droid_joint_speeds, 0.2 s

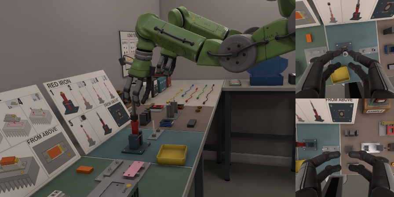R joints 0 -34 93 58 137 124 -133, 513 -199 237, 30 0 -95, 0 -100 0, 17, tips 18 -17 131, 18 16 130, -18 16 130, -18 -16 130. L joints -17 -13 71 56 137 122 -125, 546 59 188, 26 -6 -97, -17 -99 2, 18, tips 18 17 147, 18 -17 147, -18 -17 146, -18 17 147. Torso joints 833. Base. Camera 211 882 382, 33 -92 -21, -95 -32 -6

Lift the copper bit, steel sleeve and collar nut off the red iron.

[0.01, 0.04, -0.02, -0.04, 0.01, -0.01, 0.00, 0.86, 0.000, 0.000, 0.000, 0.000, 0.000, 0.000, 0.000, 0.000, 0.000, 0.000, 0.000, 0.000, 0.03, -0.32, -0.01, 0.38, 0.27, -0.37, -0.23, 0.86, 0.000, 0.000, 0.000, 0.000, 0.000, 0.000, 0.000, 0.000, 0.000, 0.000, 0.000, 0.000, 0.000, 0.000, 0.000, 0.00]
